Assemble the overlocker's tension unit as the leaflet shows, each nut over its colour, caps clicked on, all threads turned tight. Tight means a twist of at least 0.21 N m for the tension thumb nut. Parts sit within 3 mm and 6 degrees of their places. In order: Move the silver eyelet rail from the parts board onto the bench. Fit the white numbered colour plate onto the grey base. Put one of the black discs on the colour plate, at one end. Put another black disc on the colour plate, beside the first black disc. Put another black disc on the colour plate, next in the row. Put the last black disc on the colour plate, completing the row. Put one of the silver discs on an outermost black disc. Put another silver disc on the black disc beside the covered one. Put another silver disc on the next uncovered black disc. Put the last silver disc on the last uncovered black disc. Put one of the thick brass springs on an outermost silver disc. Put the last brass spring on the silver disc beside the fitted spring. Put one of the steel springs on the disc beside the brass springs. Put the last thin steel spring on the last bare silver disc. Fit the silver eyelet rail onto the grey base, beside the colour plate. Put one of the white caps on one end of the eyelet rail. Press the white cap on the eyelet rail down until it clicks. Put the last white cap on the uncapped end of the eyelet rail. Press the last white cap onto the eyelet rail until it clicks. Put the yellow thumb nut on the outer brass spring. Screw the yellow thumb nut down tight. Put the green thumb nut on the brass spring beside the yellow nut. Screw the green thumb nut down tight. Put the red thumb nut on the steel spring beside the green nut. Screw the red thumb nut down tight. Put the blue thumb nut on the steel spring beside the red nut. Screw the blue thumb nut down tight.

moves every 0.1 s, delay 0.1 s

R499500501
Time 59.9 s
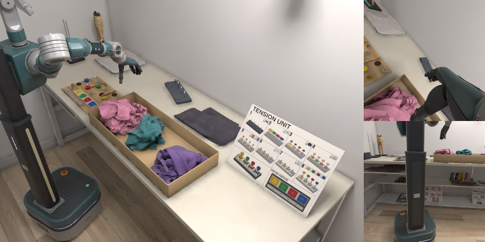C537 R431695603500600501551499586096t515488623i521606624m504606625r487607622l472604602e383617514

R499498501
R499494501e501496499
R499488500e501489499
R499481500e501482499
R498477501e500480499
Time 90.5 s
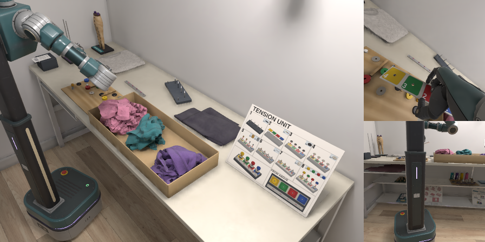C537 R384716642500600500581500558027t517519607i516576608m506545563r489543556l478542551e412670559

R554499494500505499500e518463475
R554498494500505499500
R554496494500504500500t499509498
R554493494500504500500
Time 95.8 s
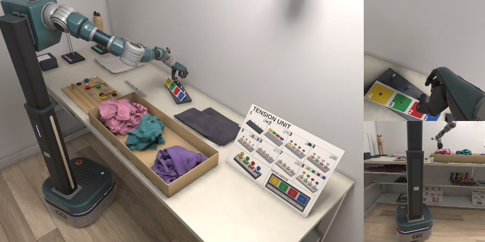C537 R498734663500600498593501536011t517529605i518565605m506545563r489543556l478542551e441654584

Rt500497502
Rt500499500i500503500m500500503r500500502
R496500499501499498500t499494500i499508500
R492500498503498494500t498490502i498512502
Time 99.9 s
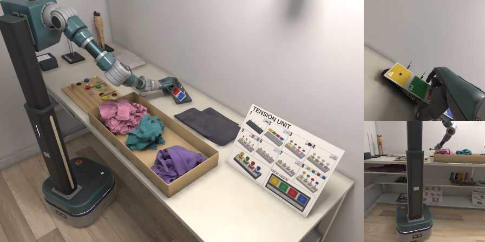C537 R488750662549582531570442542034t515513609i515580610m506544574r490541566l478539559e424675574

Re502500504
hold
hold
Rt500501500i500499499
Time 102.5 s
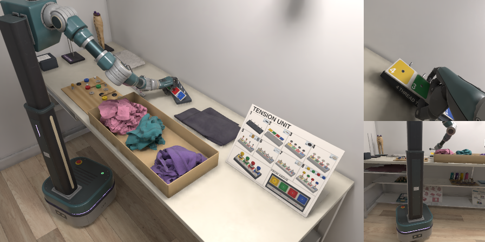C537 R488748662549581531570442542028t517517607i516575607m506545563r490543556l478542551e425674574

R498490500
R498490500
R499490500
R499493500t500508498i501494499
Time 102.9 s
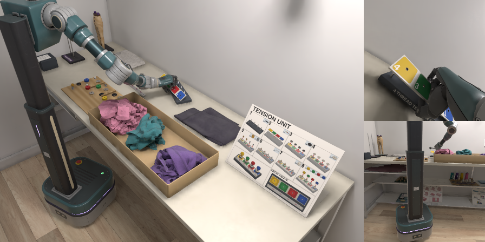C537 R488745662549581531570442542019t517524606i517569606m506545563r490543556l478542551e426672572

Rt500503499i500498500r500501500
Rt500502499i500498500
Rt500503499i500497500
Rt500504499
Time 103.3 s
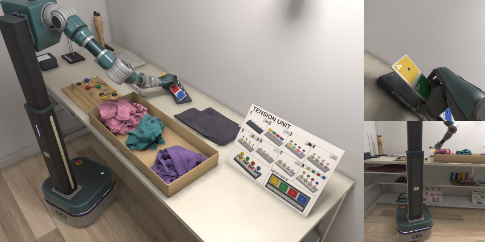C537 R488744662549581531569442542014t517526605i518566606m506545563r490543556l478542551e426671572

R498499501i500497500
R496500502t500503500i500500501
R495500504t500501500m500500501r500499501l501499501
R494500506i499502501m500499503r500499502l501499502
R493501507500500500500r500499503l501499503
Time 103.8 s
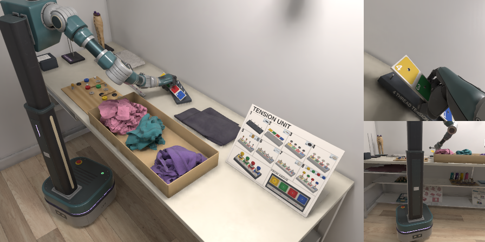C537 R487745663549581531569442542013t517528606i518565607m507545563r490543557l478541551e426672573

R492501507t500499500m500499504r500499503
R491501508t500497501i499502501m500499510r500498508l501498507
R491501508m500500510
R493502506m499501509
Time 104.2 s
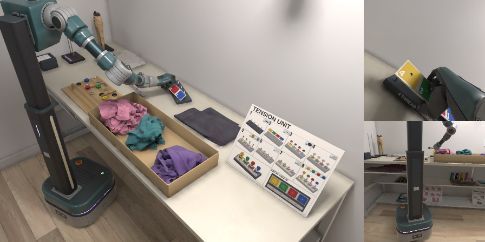C537 R485745666549581532569441542015t517526607i517567608m507543571r490541563l479539557e425674574

R496501503t500499499i500501500l500500501
hold
Ri500500499
Rt500501498
R499500500501499501500
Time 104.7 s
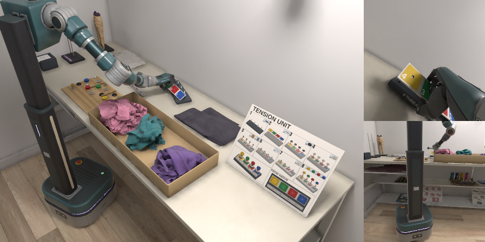C537 R483746668549581531569441542018t517524607i517569608m506543575r490540566l479539559e424675575

R499502500502497503500
R498503500503497503500m500501503
R498503500503497503500t500502498i500499499
R497504500502498503500
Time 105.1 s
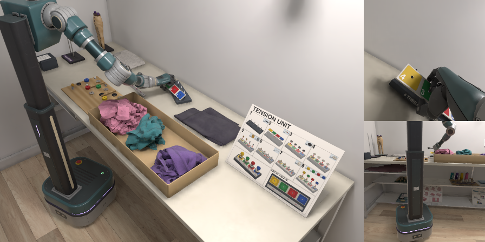C537 R483747668546581536569442542018t517524607i517569608m506544574r490540566l479539559e424675575

R497502501
R495501503t501503498m501500503
R494501505
R492501508499499503500i500498499m501500502
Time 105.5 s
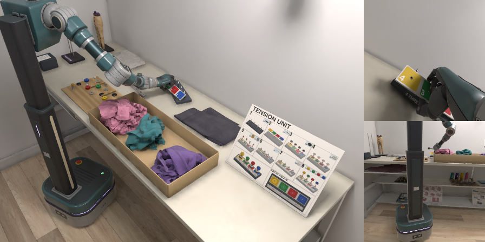C537 R483748668545581537570442542018t516524607i517569608m507544574r490540566l479539559e424676575

R491500510499499504500t502503497
R488500512498499504500m500499502
R487500513497499505500t503504497
R485500514497498506500t503504496
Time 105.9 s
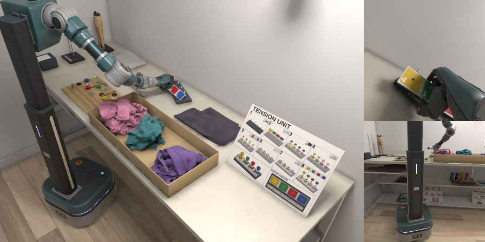C537 R481748670543583535571444543018t515523608i517570608m507543574r490540566l479539559e424676576

R484500515497498506500t504505496i501497498
R485501513t504506495m499500502
R488501511
R491500509499498504500t504507494i501495497
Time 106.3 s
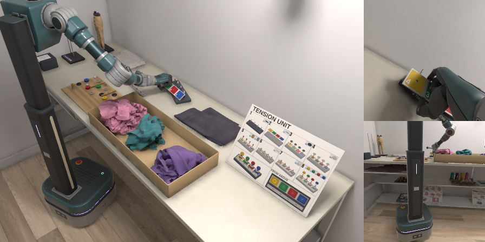C537 R478749672541585534572447545020t517523608i517572609m507544576r490540566l479539559e424676577

Rm499499500
Rt501508494i501492496
Rm498499499
R499498501501500499500t499509495i502491496
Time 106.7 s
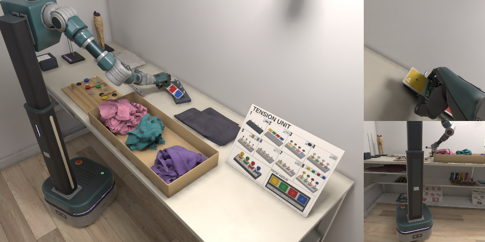C537 R476749675538586534573449546020t520523605i516572609m506544575r490540566l479539559e424676578

R501497498503500497500i502490495
R500497497504500495500t498508496
R501497498504500494500t498504498i501494496m500500503
R500498498504500496500t498503499
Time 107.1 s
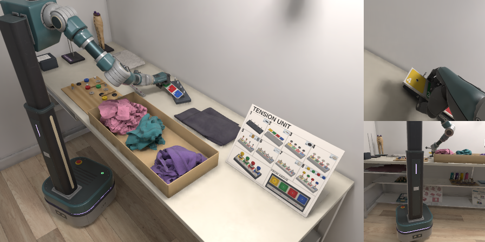C537 R476748675543582538570443544010t519530602i518567607m505542570r490540566l479539559e422678577

R501498498t498501500m501501505
R501498498501500499500t498500501i500497497m501501506
Rt499499503
Rt499499502m500502507
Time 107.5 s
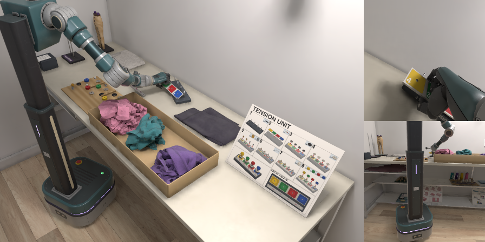C537 R476747675545581539569441543010t517530604i518567607m506541571r490540566l479539559e422679577

Rt499498502i500497497m501503507
Rt499498502i500497497m501502506
Rt499497502m501503506
Rt499497501m500503506
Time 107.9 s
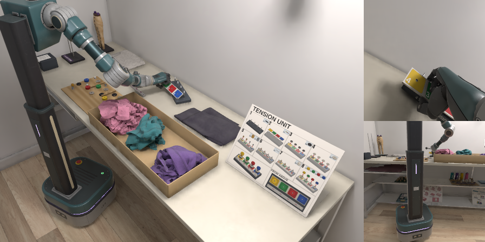C537 R476747675545581539569441543013t517527607i517568608m507542573r490540566l479539559e422679577

Rm499503507
Rt500498500
Rt500499499m499503506
R499500499500500501500
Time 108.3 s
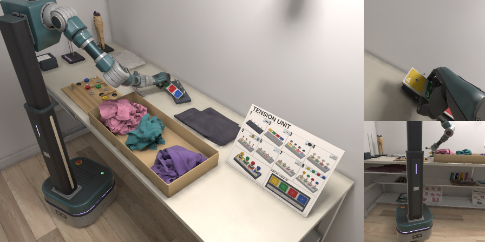C537 R477747675545581539569441543017t516524607i517569608m506543574r490540566l479539559e422679577

R498500501499500502500t501500499
R497500503498499503500
R495500505498499504500t501501499
R493500506497499504500
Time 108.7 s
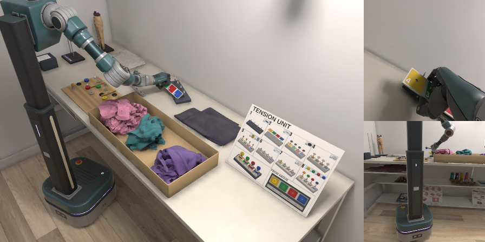C537 R476748675542583536571445544017t517524607i517569608m506543574r490540566l479539559e422678577

R491500506496499505500
R490501506496499505500
R489501507496499506500
R487502507495499507500t501502499
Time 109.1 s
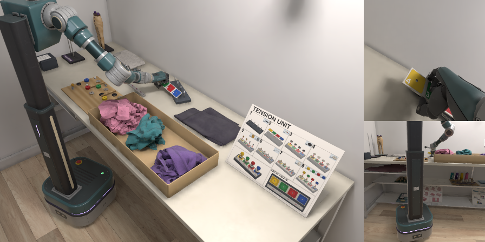C537 R472749678535588532574453549017t517524607i517569608m506543574r490540566l479539559e424677579

R486502507494499507500
R486502509494499508500
R485503509494499508500i500495496
R485503509493499508500t501502499i501494496
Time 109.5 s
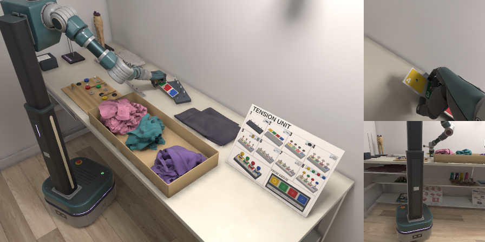C537 R466750681525594524577466553017t517525607i517569608m506544574r490540566l479539559e427675582

R484503509493499509500e509494513
R484503510493499509500
R485503510493499509500m500501505
R484504510493498509500t501502499
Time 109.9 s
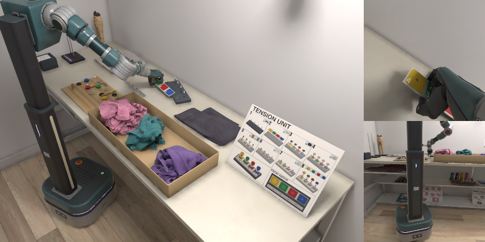C537 R460752685513598514580481557017t517525607i517569608m506544574r490540566l479539559e430674588

R484503510493499509500
R484504509493499509500
R485503509493499509500t500503499
R486504509495499507500
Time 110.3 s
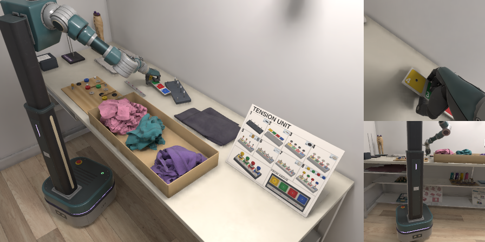C537 R454754688501600504580497560016t518525607i517569608m506543574r490540566l479539559e431674594

R487503509i501494496
R490503507
R491502507t500503498i500495496
R493502507
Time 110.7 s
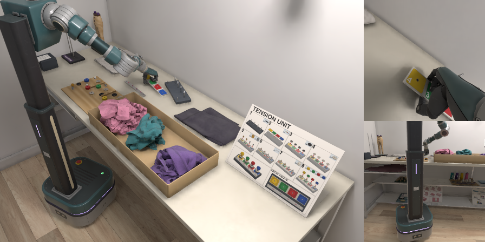C537 R449755692498600502580501560016t517525607i517568607m506543574r490540566l479539559e429676598

R495502506
R496501504
R496501502
R497500501i500495497
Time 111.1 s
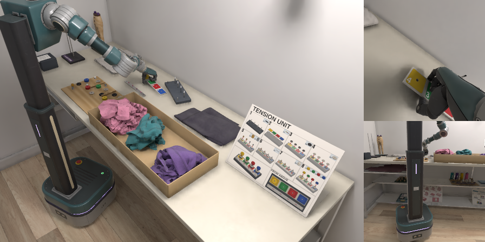C537 R448756694498600502580500560016t517525606i517568607m507543574r490540566l479539559e428677599

hold
Rt499502499m499501505
hold
hold
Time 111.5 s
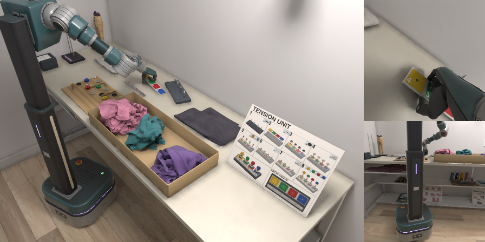C537 R448756694498600502580500560015t517525606i517568607m506543574r490540566l479539559e428677599

Ri500496497
hold
R499500499
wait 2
Rm500501504
R499501500500500500500
R499503500500500499500
R498504500499500499500
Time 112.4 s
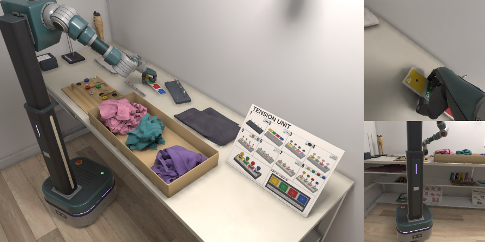C537 R448757694499600501580500560016t517525606i517568608m506543574r490540566l479539559e428678600

R498505500499500499500t500501499i500497497
Rt499495499i499503497
R499501499500500500500t497487503i497510500
R499499499t497485505i497512503
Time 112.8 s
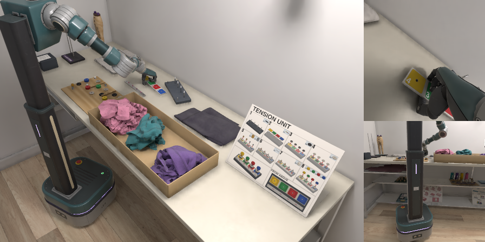C537 R448758694500600500580500560019t517523607i517570608m506543574r490540566l479539559e427678601

Rt496487505i497512504
Rt497492504i498509504
R499501499i498507504m500500498
Rt499497502m500499497
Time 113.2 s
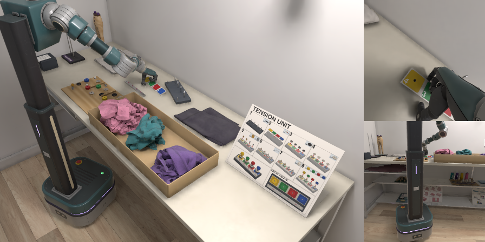C537 R448757694500600500580500560039t512510612i515583612m506544578r490540566l479539559e427678601

Rt500498502
Rt501499501
Rt503499501i499503501m500500499
Rt504499500
R498501498t505500500i500502501
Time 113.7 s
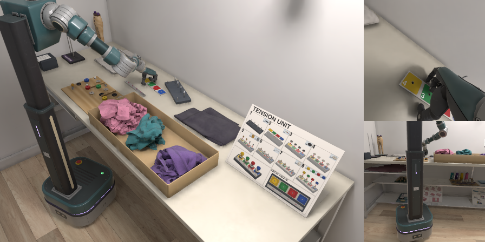C537 R448757694500600500580500560040t512509613i514584614m506543575r490540566l479539559e428678601

R498495499i500501501
R501490497t502505496i501496496
R505490493t499507499i501493499m500500499r500500499
R508494488500501500500t499510499i501489499m500500497r500500497l500500498
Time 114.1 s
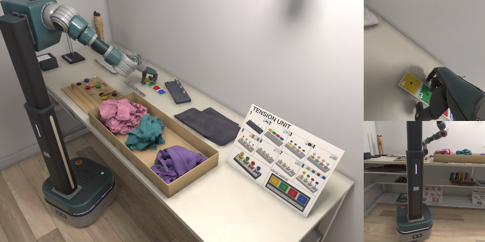C537 R449754693500600500580500560035t516513611i515581612m506543574r490540566l479539559e429676599

R510499485t499502498i500498498m501500500r499500500l500500501
R510500486t500501499i501498498m501500500l500501500
R509501488t500503499i501497498m500500498r500500498l500501498
R506501491t500497500i500502500m499500501r500500501l500500501
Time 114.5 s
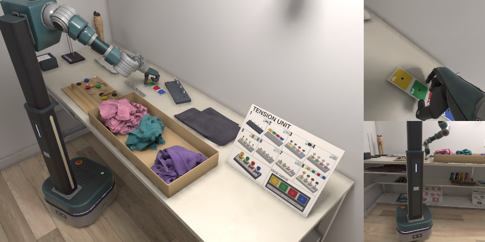C537 R453754688500600500580500559028t515517610i516576610m507544573r490540565l479540559e430674595

Rt500501500i500499499m499500500r501500500l500499500
Rt500497498i499504498m500500502r500500502l500499502
Rt500500499i500500499
Rt500504499i500496499m500500498r500500498l501501498
R499500499t500499499i500501499m500500501r500500501l501500500
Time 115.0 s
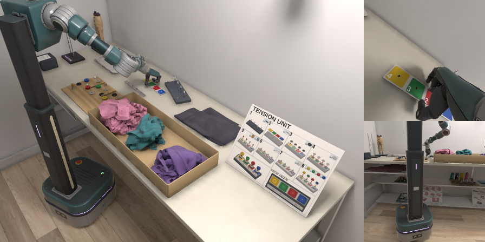C537 R454755686500600500580500559028t515517609i516577609m506543573r490540565l479539559e431674594

R499501499m500500501r500500501
R499503499l500500501
R498504500
R498505500
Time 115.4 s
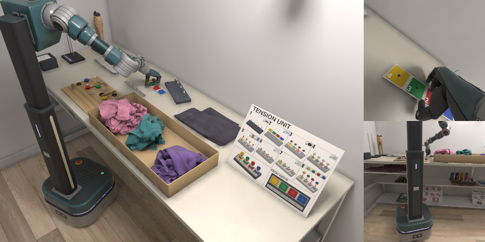C537 R454756686500600500580500559031t515515608i516579608m506543574r490540566l479539559e430674594

R499505499
R499505499
R499504500
R499504500
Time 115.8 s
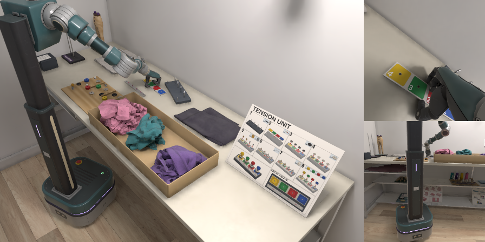C537 R454758686500600500580500559031t515515608i516579608m506543574r490540566l479539559e429675595

R499504500
R499499500
R499499499t501500500
Ri500500501
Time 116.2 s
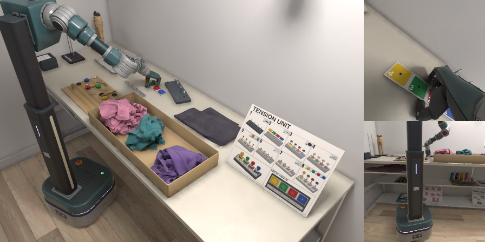C537 R454758686500600500580500559031t515515607i516579608m506543574r490540566l479539559e429676595

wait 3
Rt500502499i500498499
Rt500501500i500499500
Rt500504500i501496499m500500499r500500499l500500499
R498500500t500507499i501493498m500500497r500500497l500500497
Rt500509498i501491497
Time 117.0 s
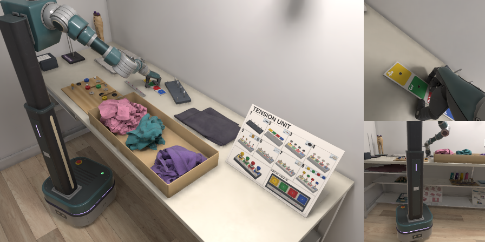C537 R454758686500600500580500559028t516517607i516576608m506543574r490540566l479539559e429676595

Rt500504499i500496499m500500497r500500497
Ri500497499m500500497r500500497l501501498
Rm500500497
Rt500503499m500500497r500501498l500501498
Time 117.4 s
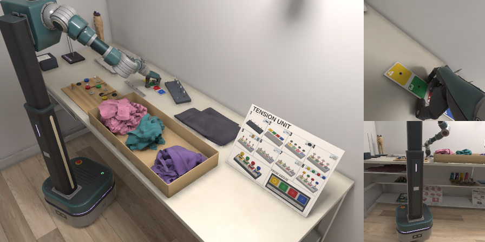C537 R454758686500600500580500559027t516518607i516576607m506544570r490540562l479540556e429676595

R499499500
hold
R499498500
hold
Rt501504499i501496500m500500501l500500501
hold
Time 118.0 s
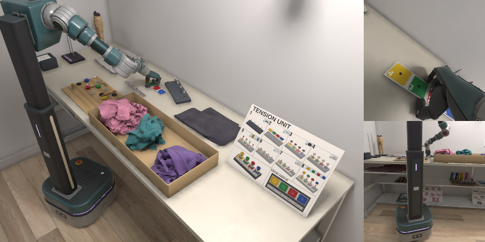C537 R454758686500600500580500559027t516518607i516576607m506544568r490541560l478541554e429676595

Rt501505499i501494499m500501500l501500500
Rt500506499m500501498r500501499l501500499
Rt500507498i500493498r500501498l500500498
hold
R499498499t500509498i501492498m500500498r499501498l500501498
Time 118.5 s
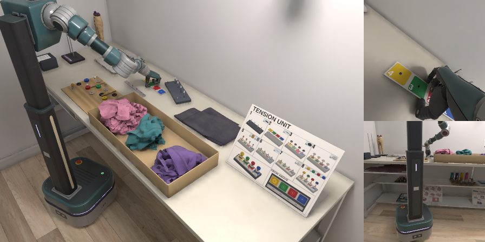C537 R454758686500600500580500559027t516518607i516576607m506545566r490542559l478541553e429676595

R499495499i501491498m500500498r499501498
R499491500
R498488500
R499486500i502490497m500500498r500500499l500500499
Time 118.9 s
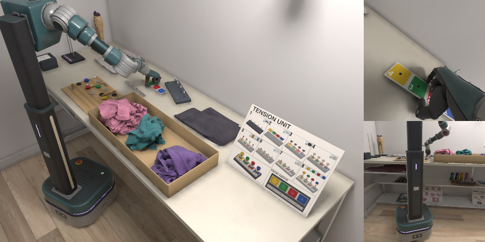C537 R454755686500600500580500559027t516519607i516576608m506545564r490543557l478542552e430674594

R499485499
R499486500
R499491500
hold
